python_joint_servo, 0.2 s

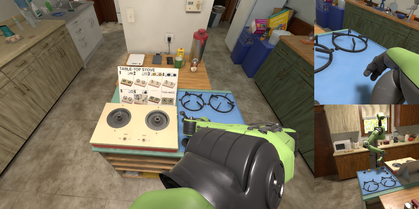R joints -39 53 114 -91 150, 228 -520 953, 26 -25 -93, -43 -89 12, 73, tips 15 3 124, 24 91 126, 6 91 125, -10 40 66. Torso joints 881. Base. Head -45 50. Camera 104 -55 1632, 46 -45 -77, -71 -71 0
arm.servo_j([-0.678, 0.928, 1.985, -1.593, 2.625])
arm.gripper.move(0.073)
arm.move_thumb(0.015, 0.003, 0.124)
arm.move_index(0.024, 0.091, 0.126)
arm.move_middle(0.006, 0.091, 0.125)
arm.move_ring(-0.010, 0.040, 0.066)
torso.move(0.881)
base.move(0.000, 0.000, 0.000)
head.move(-0.783, 0.871)

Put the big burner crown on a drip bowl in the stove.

arm.servo_j([-0.863, 0.985, 2.036, -1.517, 2.743])
arm.move_index(0.024, 0.091, 0.125)
arm.move_ring(-0.010, 0.041, 0.065)
